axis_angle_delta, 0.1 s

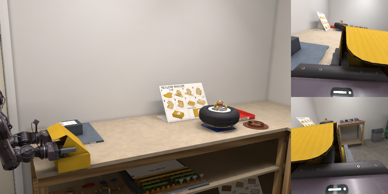R 463 -122 114, 100 -3 -3, -3 -100 -3, 24. L 463 93 114, 100 4 -3, 4 -100 4, 2. Base. Camera 194 -1441 664, 44 87 -22, 89 -45 1

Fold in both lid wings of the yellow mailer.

right position: -3.1 0.1 0.0; rotation: -0.06 -0.99 0.08 0.4
left position: 0.0 0.0 -0.1; rotation: -0.08 1.00 -0.04 0.1; gripper: 0.0
base: 0.0 0.0 0.0
